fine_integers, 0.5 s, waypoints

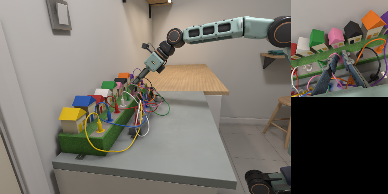R 788 -88 110, 71 1 -70, -1 -100 -2, 20. Base. Camera 559 659 303, 21 -93 -31, -98 -21 -5
78755,-8841,10988,-28793,218,-12078,1996,0,0,0

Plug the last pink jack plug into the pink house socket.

73857,-8879,15449,-28772,271,-11921,3972,0,-12,0
